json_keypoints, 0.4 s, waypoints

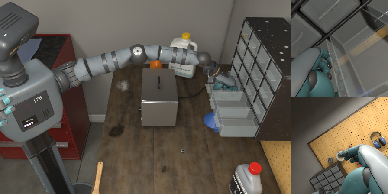R 349 -108 655, -19 98 -10, 89 21 41, 96, tips 15 -12 123, 21 106 124, 4 106 125, -13 107 122, -28 104 102. L 481 664 250, 6 6 -100, -71 -70 -8, 9, tips 18 -30 107, 18 -63 108, 6 -44 65, -10 -42 58, -22 -41 52. Camera 808 -135 968, -53 52 -67, 70 72 0
{"right": {"points": [372.0, -224.7, 666.9, 298.1, -119.9, 630.8, 400.8, -95.2, 678.7], "thumb": [14.9, -12.0, 123.1], "index": [21.1, 105.6, 124.2], "middle": [3.9, 106.3, 125.3], "ring": [-12.5, 106.7, 121.6], "little": [-28.1, 104.3, 102.2]}, "left": {"points": [474.3, 657.1, 369.4, 471.0, 654.3, 248.6, 491.3, 674.4, 251.0], "thumb": [17.8, -29.8, 106.8], "index": [18.2, -62.8, 107.7], "middle": [6.3, -44.2, 64.9], "ring": [-9.8, -41.9, 57.6], "little": [-21.9, -41.4, 52.4]}}

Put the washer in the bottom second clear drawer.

{"right": {"points": [371.9, -224.8, 666.8, 298.1, -119.9, 630.8, 400.8, -95.2, 678.8]}, "left": {"points": [474.1, 657.4, 370.4, 471.8, 655.6, 249.8, 490.2, 673.8, 251.9], "thumb": [17.8, -30.8, 106.8], "index": [18.2, -61.8, 107.6], "middle": [6.3, -44.2, 64.8], "ring": [-9.9, -42.2, 58.2], "little": [-21.6, -41.4, 52.4]}}
